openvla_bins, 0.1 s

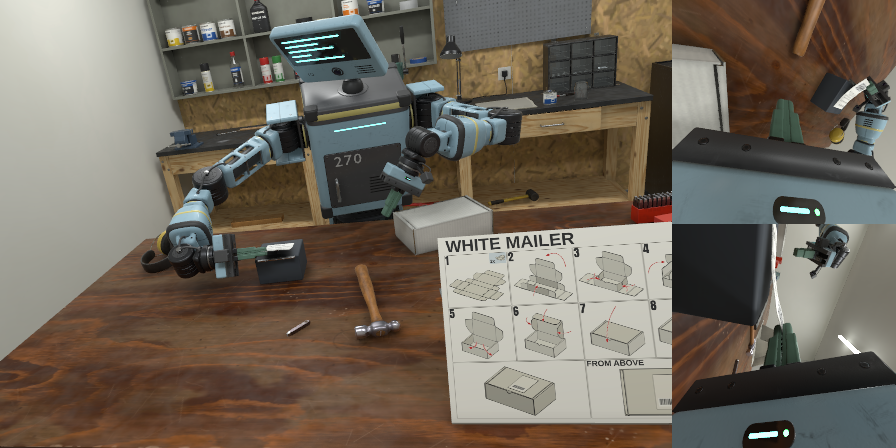R -193 72 1328, 99 -12 -11, -12 -99 6, 0. L 138 -34 1391, -43 88 21, -87 -35 -34, 0. Base. Camera 633, -15 -92 -37

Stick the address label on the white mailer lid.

127 118 128 123 129 129 0 128 128 128 128 128 128 1 128 128 128
